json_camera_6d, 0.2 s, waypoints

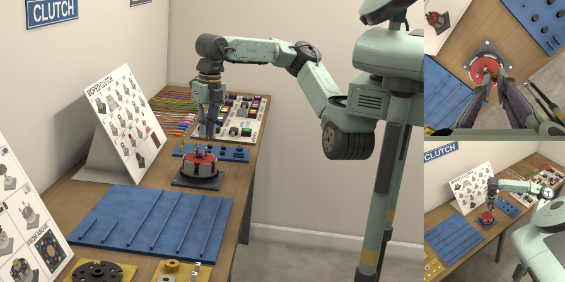R -17 -27 1515, -6 94 33, 81 -14 57, 12. Base. Camera 1426, 6 -94 -32
{"arm": {"position": [-0.017, -0.027, 1.515], "rotation": [-0.586, -0.300, 0.753, 0.808, -0.142, 0.573], "gripper": 0.012}, "base": [0.000, 0.000, 0.000]}

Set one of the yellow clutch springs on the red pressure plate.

{"arm": {"position": [-0.015, -0.018, 1.507], "rotation": [-0.554, -0.298, 0.778, 0.831, -0.131, 0.541], "gripper": 0.009}, "base": [0.000, 0.000, 0.000]}
